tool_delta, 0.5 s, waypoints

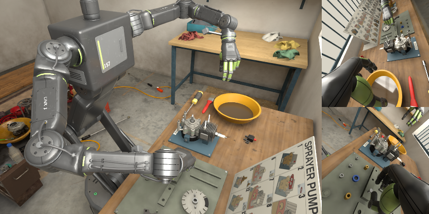R 44 602 434, 2 100 7, 47 -8 88, 10, tips 17 29 106, 18 65 108, 6 44 75, -10 40 66, -22 39 59. L 279 447 847, 0 100 -1, 0 1 100, 77, tips 15 -1 124, 24 -92 125, 6 -93 125, -10 -41 66, -21 -39 60. Base. Camera 1476, -1 60 80, 100 2 0

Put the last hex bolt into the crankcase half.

R500501502500500500500t500500500i500500500m500500501r500500500l500500500 L500500500500500500499t500500500i500499501m500500500r500500500l500500500 B500500500
